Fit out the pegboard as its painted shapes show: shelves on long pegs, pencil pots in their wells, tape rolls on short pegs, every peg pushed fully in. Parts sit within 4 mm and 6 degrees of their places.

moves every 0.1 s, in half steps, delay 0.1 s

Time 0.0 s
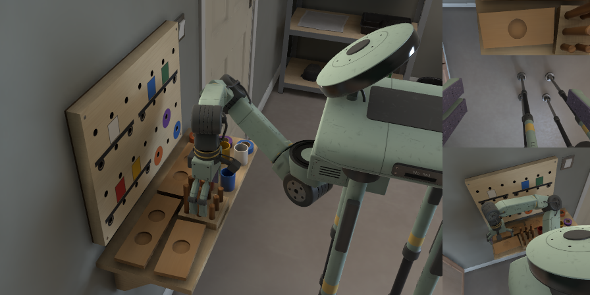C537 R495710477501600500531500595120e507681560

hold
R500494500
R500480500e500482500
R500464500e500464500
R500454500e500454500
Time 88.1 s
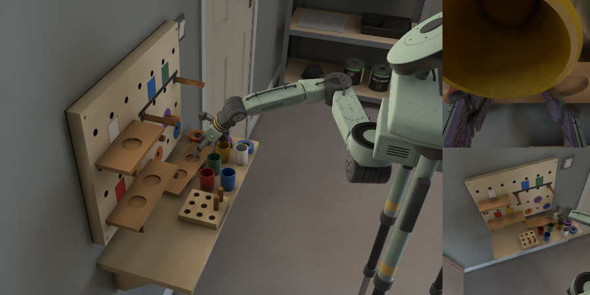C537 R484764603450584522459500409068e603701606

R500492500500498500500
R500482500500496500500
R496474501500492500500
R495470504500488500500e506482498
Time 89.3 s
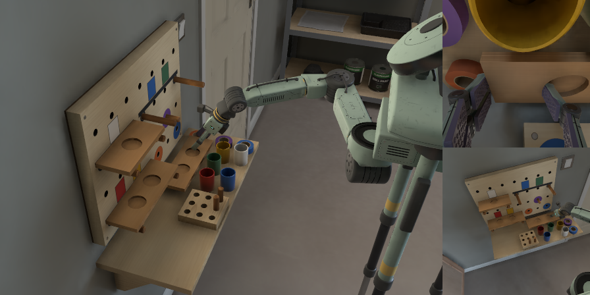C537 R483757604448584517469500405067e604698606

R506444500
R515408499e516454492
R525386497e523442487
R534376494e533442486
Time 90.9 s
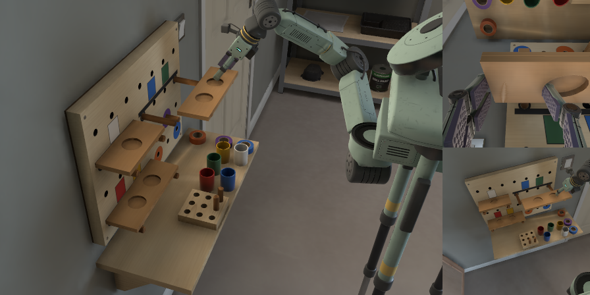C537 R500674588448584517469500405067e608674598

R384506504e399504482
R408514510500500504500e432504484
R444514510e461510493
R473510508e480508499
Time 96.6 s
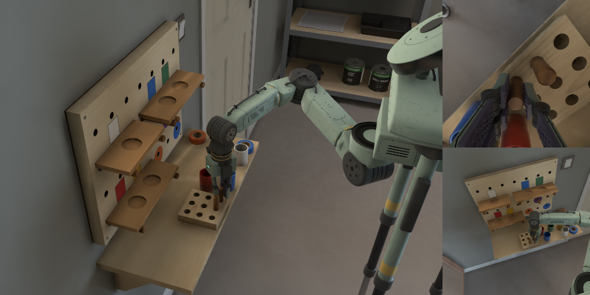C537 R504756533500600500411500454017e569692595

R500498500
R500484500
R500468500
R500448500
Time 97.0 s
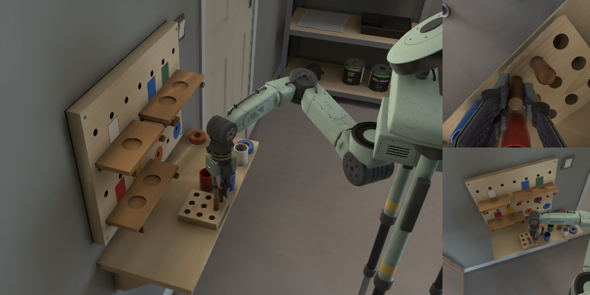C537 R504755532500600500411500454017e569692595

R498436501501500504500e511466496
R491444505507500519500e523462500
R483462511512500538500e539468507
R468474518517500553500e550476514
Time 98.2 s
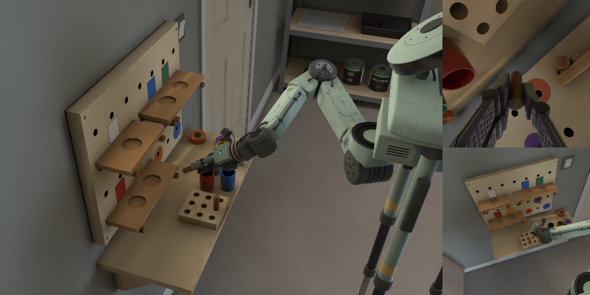C537 R486738543423558525439443446017e586688600

R445500529520500565500
R455502523517500551500
R468504516512500538500
R482504509506500521500
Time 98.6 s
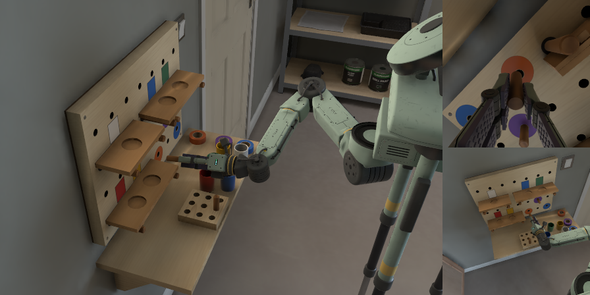C537 R475738549406514530469430435017e582706602

R492502503503500508500
hold
hold
R501502502
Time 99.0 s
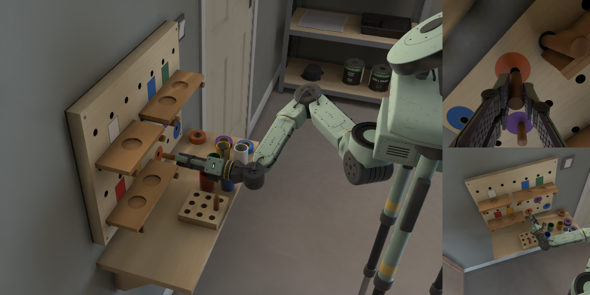C537 R471738550405500530479429432017e580711602

hold
hold
hold
R486500503
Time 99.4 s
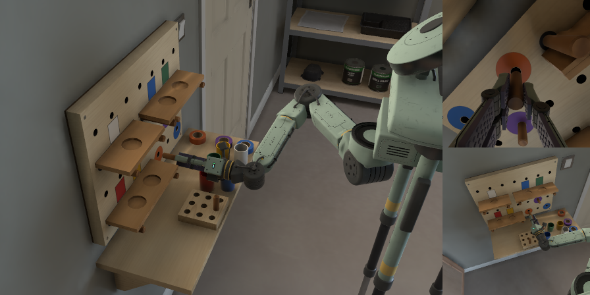C537 R471738551405500530478429432017e580711602

R475502507499502498500
R473502508e483490494
R477500506e488490496
R475498507
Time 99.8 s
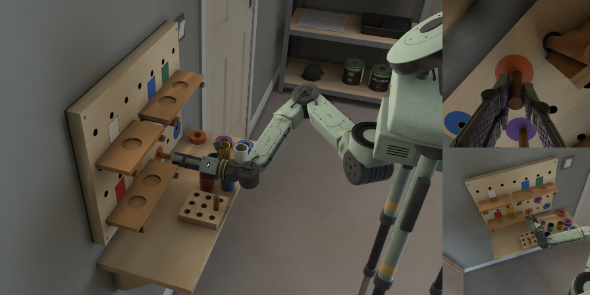C537 R467738552405501531477430433017e578710601

R469500509
R469500509
R472500510
R477500508
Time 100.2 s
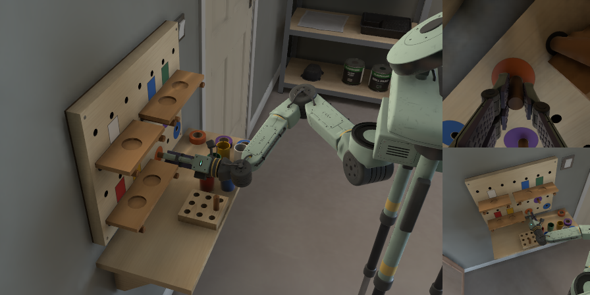C537 R461738554405501531477429433017e576710600

R481500505
R489500504
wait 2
R496500501
R498500501500500500514
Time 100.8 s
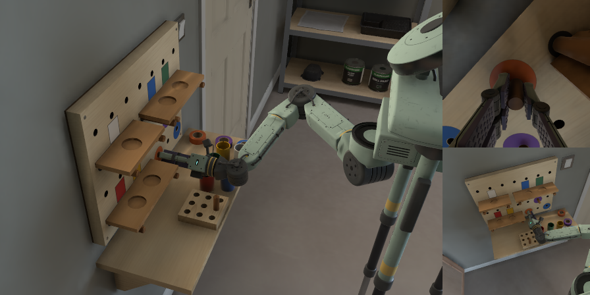C537 R459738554405501531477429433017e574710600

hold
hold
R502500499
R504500499
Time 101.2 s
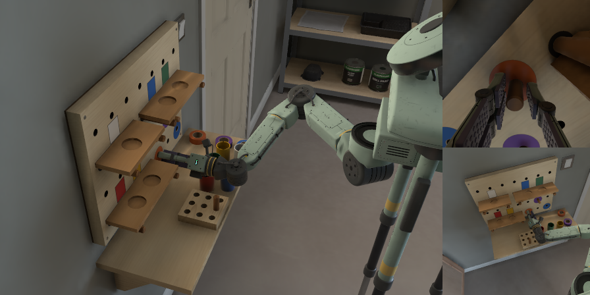C537 R458738555405501531477429433027e574710599

R518500496
R534500489
R548500485
R554500480499500496500e520490508
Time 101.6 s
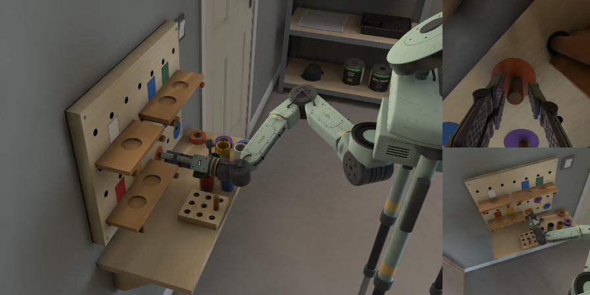C537 R462738553405501531477429433031e576710600

R554500480494500477500e521456505
R549500476486500456500e523436504
R550500467481500441500e516430496
R554502457478500434500e507428489
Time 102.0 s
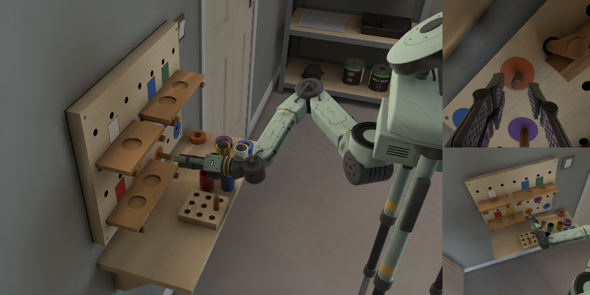C537 R473738549406517531467431436031e581703602

R559502451479500431500
R559504446479500431500
R558504443476500428500
R559506440474500424500
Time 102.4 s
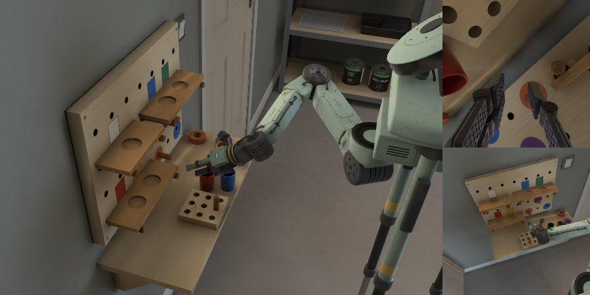C537 R483739541422557526440442445031e581689599

R555510441474500422500
R551514443473500420500
R542516451474500424500
R528516466480500439500e441518473
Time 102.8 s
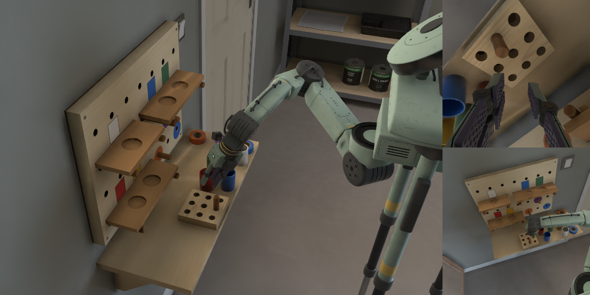C537 R495740529463592513416473453031e571685593

R515514482488500462500
R505508492495500481500
hold
R498500501500500500500
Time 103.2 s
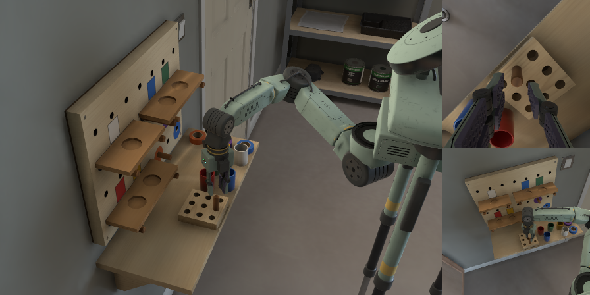C537 R501743523500600500411500454031e562688589

hold
hold
R500518500
R499536498
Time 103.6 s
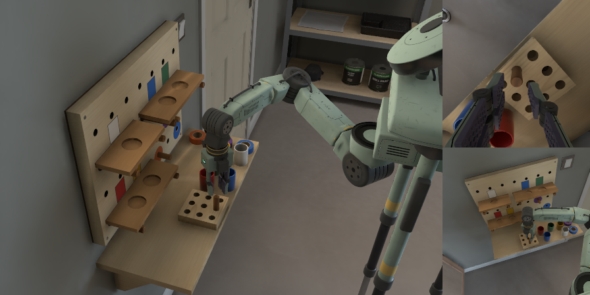C537 R501743523500600500411500454031e562688589

R499552498
R499556498e498524505
R500546500e500518504
R500526500498500501469e501510504
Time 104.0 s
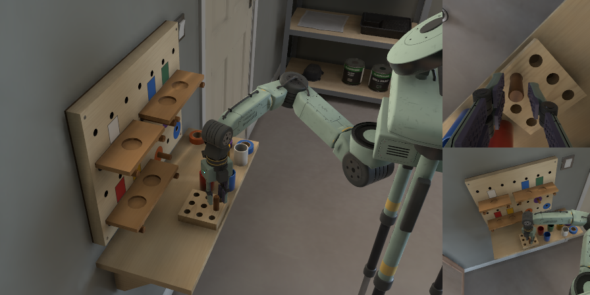C537 R501754522500600500411500454031e561693590

R500512500
hold
hold
hold
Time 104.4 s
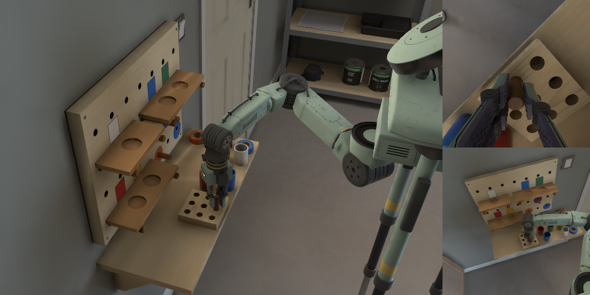C537 R501757523500600500411500454018e561695590

hold
R500496500
R500484500
R500468500
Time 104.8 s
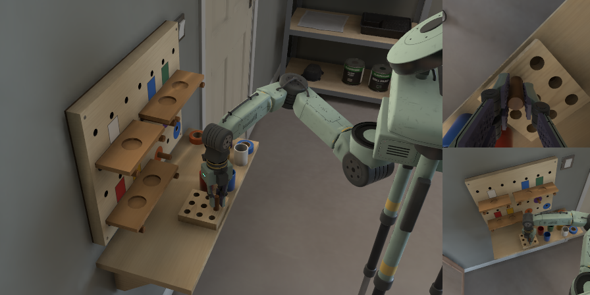C537 R501756523500600500411500454017e561694590

R500448500
R500436504501502504500e509466495
R495442527507510519500e536460510
R491456557511520536500e568466528
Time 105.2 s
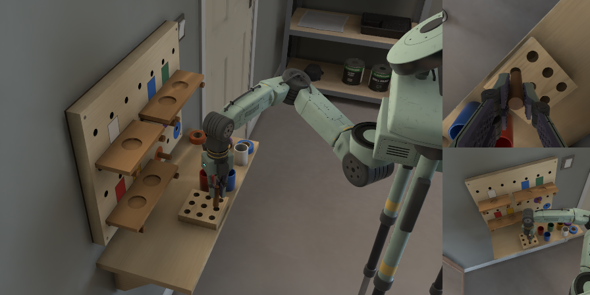C537 R500745523497600500411498455017e562690590

R486464588511528553500e605478547
R482470609511532566500e626496554
R482478613507534572500e634516551
R482486607505532573500
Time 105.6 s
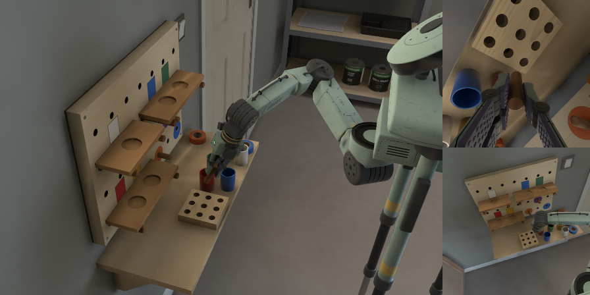C537 R497738542460591513411464473017e582685598

R482494601502528574500
R481500594498524575500
R478504596495522579500
R475504594493518579500
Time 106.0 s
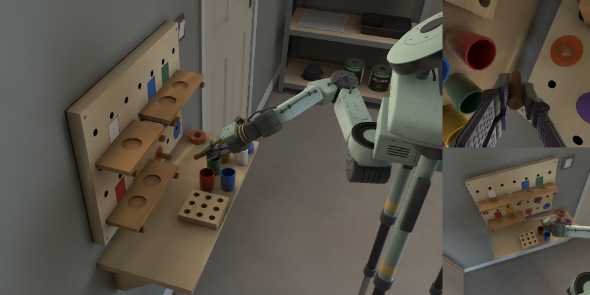C537 R494737561426563523433427487017e607699606

R469506595492514577500
R467506595491510574500e569700451
R468508580492506560500e543664444
R472508557497502544500
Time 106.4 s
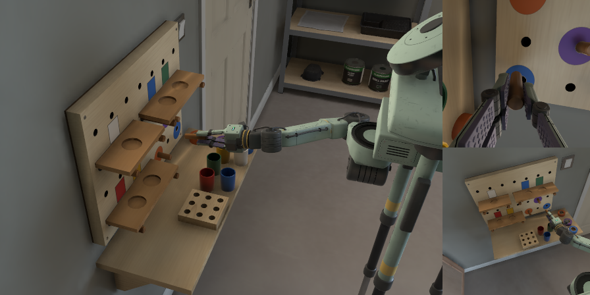C537 R487737583406513530486401499017e625737603

R483506530499500522500
hold
hold
hold
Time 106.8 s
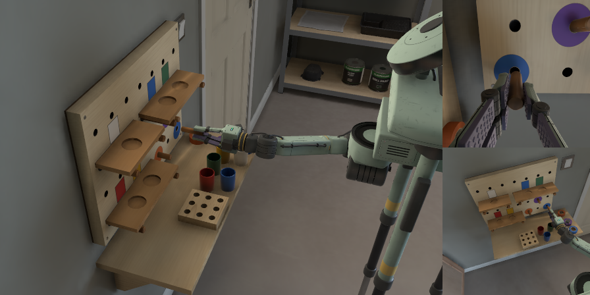C537 R484738589405500530500400500017e628753595

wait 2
R497502499
hold
R499502498
hold
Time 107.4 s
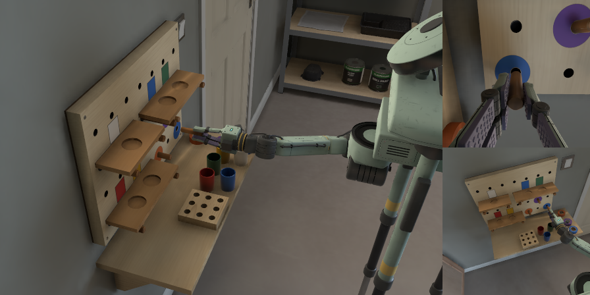C537 R484738589405500530500400500017e627754596

hold
R487500505
R475500507497500499500
R471502508
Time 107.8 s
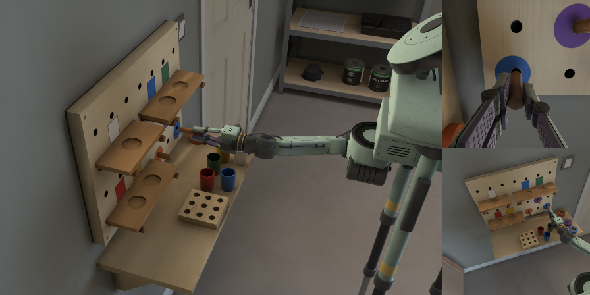C537 R483738589405500530500400500017e627754596

R477502506
R476500509
R467500510
R466502511
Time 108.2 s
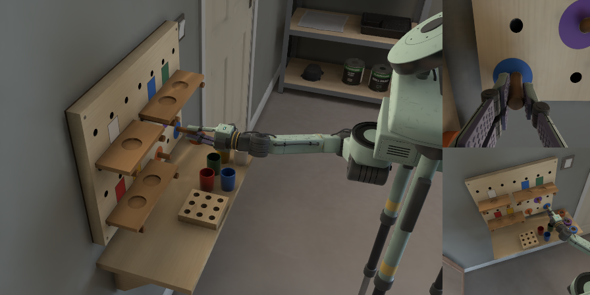C537 R476738591405501530499400501017e622753597

R471502508
R475502507
R481502505
R491502503
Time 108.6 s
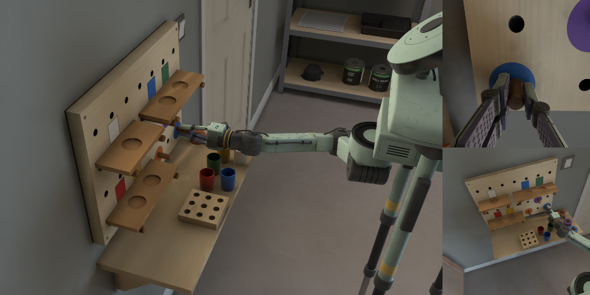C537 R471738592405501531499400501017e616752598

R492500503
hold
hold
R496502501
R498502501502500499514
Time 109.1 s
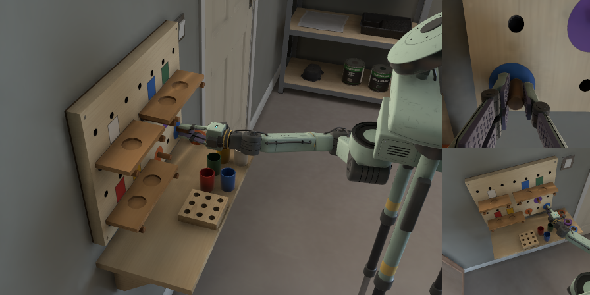C537 R471738592405501531499400501017e615752598

hold
R498502501500500500500
hold
hold
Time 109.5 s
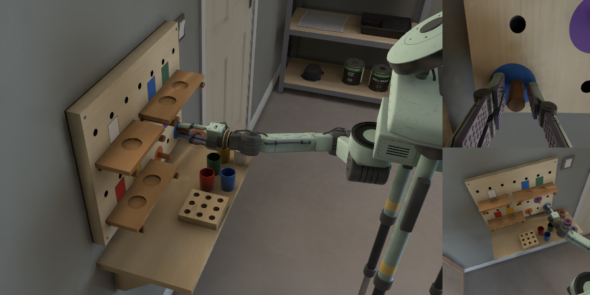C537 R470739592405501530499400500031e615752598

hold
R504500499
R517500494
R534500488
R548498485
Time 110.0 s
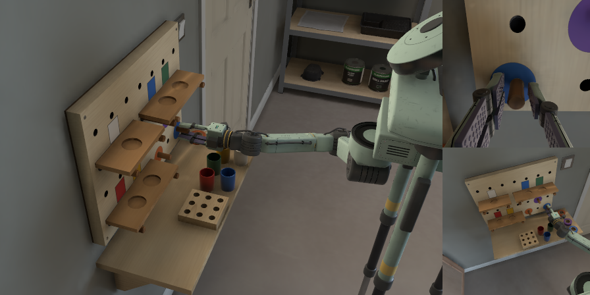C537 R472739592405501530499400500031e616753598

R556498484497498499510
R562502488478492491500
R566504495458486484515e580410522
R575504502443484478500
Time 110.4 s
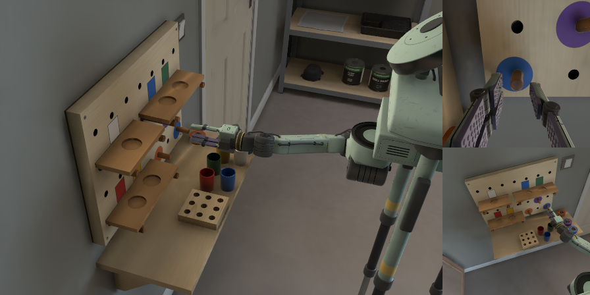C537 R481739589404503529498400503035e627751597

R581504506439484473500
R576502508445486473506
R558500508458492477500
R543502508468496482500e533376486
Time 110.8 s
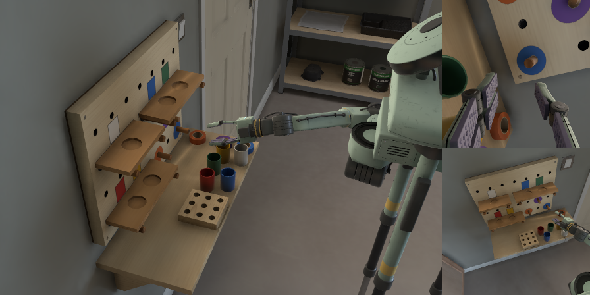C537 R499739590405529512478412543051e646721600

R539504507470498483500e523390481
R538504505472496482500e516374475
R536504506473498484507e496356467
R528504513478502487500e510444481
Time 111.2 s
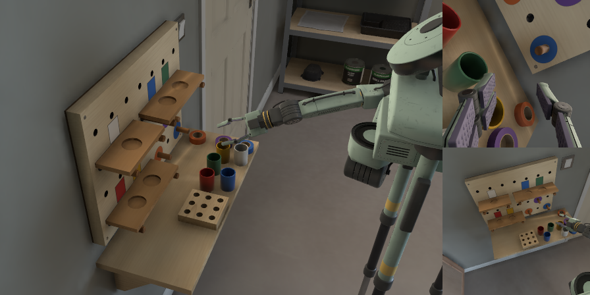C537 R508740591409542501467427560054e652697596

R525502510483502487500e528574500
R524504502483498487500e534610507
R523504500483498487500e522568501
R520504501483500487500e506534500
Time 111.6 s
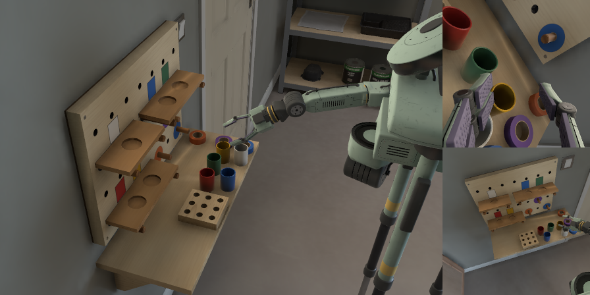C537 R514741593414550495461440570061e657700594

R520506503483502487500e508534499
R521506505483500489500e504530499
R521506505485500488500e504518499
R525510506479502482503
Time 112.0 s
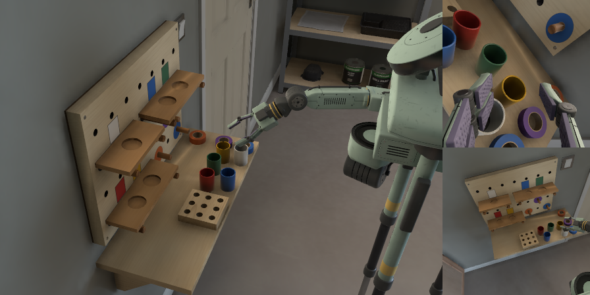C537 R518742594418557489457453577061e658707594

R541522506462506467500
R550534509451510454500e480474509
R541534506459510458500
R524526502474506469500
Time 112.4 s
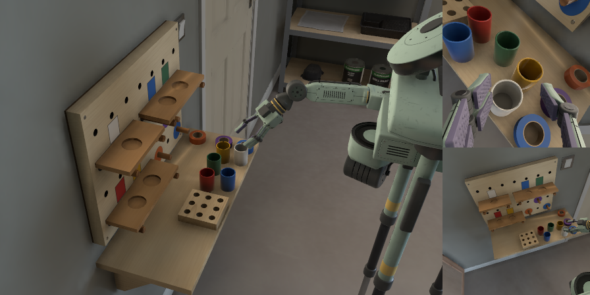C537 R526746595431569476453483586064e657706594

R511516500487502483500
hold
hold
R489514498500502500500
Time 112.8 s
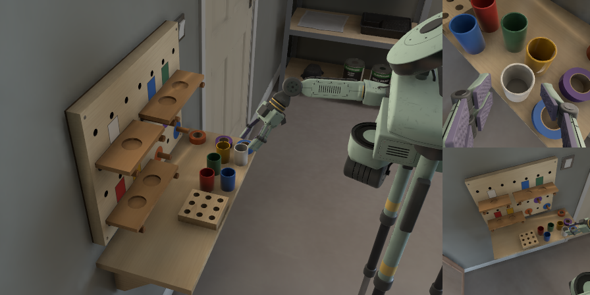C537 R529749596441574469454500589064e654704596

R478532493
R470548488e473510514
R467552485e471510515
R474540488e481508511
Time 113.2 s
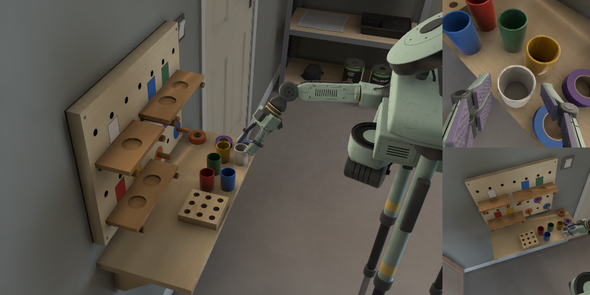C537 R525755594440574470455500589064e651705597

R485524493500502500482
R495510498
hold
hold
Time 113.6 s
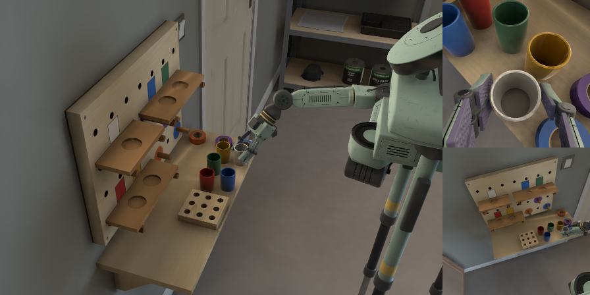C537 R522761592440574470455500589056e648707599

hold
hold
R500496500500500500493
R500484500500500500504
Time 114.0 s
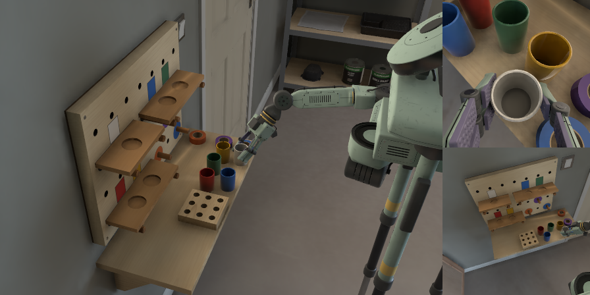C537 R522761592440574470455500589050e648707599

R499468498
R503448486e509476495
R504432471e512460491
R500410449e505444490
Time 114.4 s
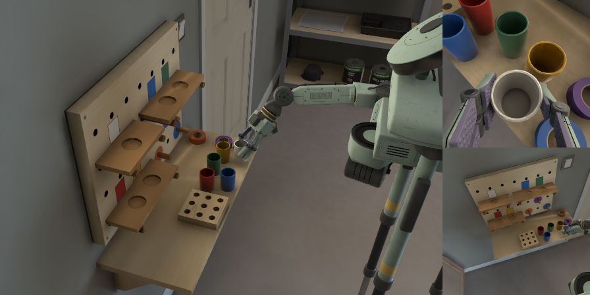C537 R522755591440574470455500589050e648704599

R490398433e495438491
R481394424499498503500e484432491
R470394419e471426491
R463398418e460434496
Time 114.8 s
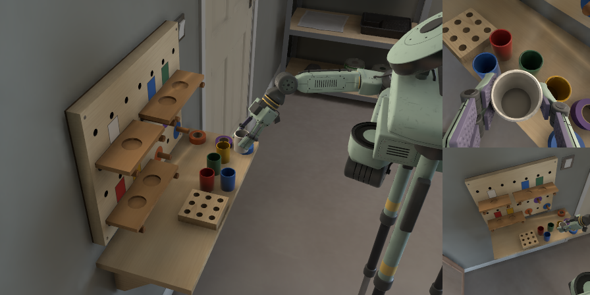C537 R520735579440574470455500589050e648691597

R458402420e447460507
R451402418e430480517
R446406422e415492523
R441406420501500502500e401488519
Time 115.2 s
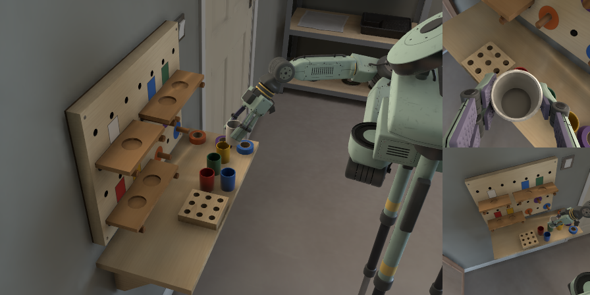C537 R512714562440574470455500589050e637680597

R439408420e392486514
R434408420e376492509
R433414422499500503500e368496501
R429418424e360500490
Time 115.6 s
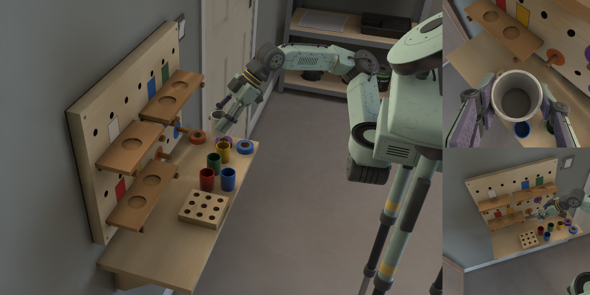C537 R499694545440574470455499589050e613677600

R425418423e356494474
R420422423e353500460
R416426422e354498445
R409434420e359496430
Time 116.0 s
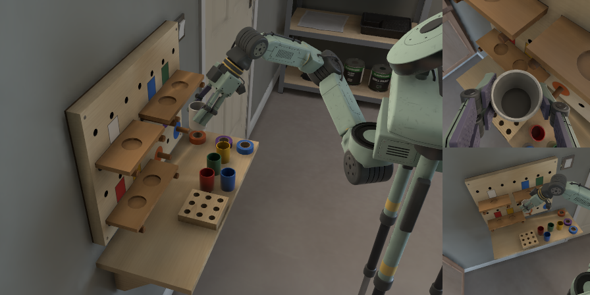C537 R484677529440574470454499589050e583676595

R405444420e369496416
R399458418500500504500e381498407
R396476421e396500404
R398492427e418498409
